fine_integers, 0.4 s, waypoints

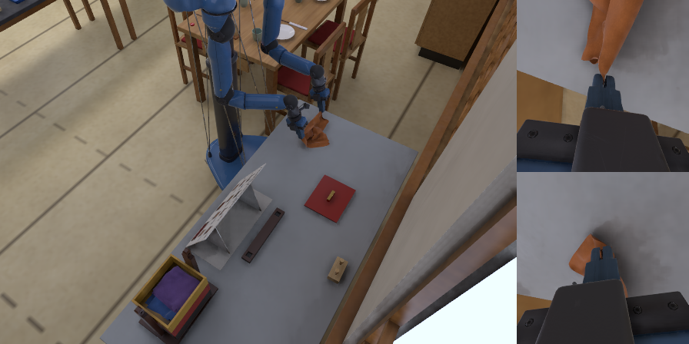R 429 -69 76, 32 9 -94, -95 2 -32, 2. L 425 162 70, 33 -8 -94, -94 -3 -33, 3. Base. Camera 957 -1233 1531, -33 48 -82, 83 56 0
42922,-6916,7586,-19993,20110,-2385,206,42525,16220,6993,-20963,20528,-4370,265,0,0,0

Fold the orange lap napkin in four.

44897,-6931,11098,-20022,20132,-2375,0,44559,16136,10676,-20998,20524,-4347,418,-14,-18,-1
